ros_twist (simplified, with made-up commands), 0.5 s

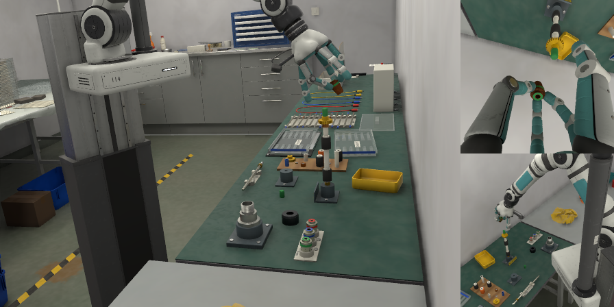R 636 325 337, 48 27 -84, 7 94 34, 21, tips 0 -18 145, 89 -29 145, 11 15 146, -11 14 146, -89 -29 145. Base. Camera 1376 -653 553, -74 60 -31, 66 75 -9

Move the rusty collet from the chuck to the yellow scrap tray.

twist: {linear: {x: 0.047, y: 0.170, z: -0.045}, angular: {x: 0.42, y: 0.22, z: -0.51}}
gripper: {position: 0.006}
thumb: {thumb_x: 0.000, thumb_y: 0.000, thumb_z: 0.000}
index: {index_x: 0.000, index_y: 0.000, index_z: 0.000}
middle: {middle_x: 0.000, middle_y: 0.000, middle_z: 0.000}
ring: {ring_x: 0.000, ring_y: 0.000, ring_z: 0.000}
little: {little_x: 0.000, little_y: 0.000, little_z: 0.000}
cmd_vel: {linear: {x: 0.000, y: 0.000}, angular: {z: 0.000}}
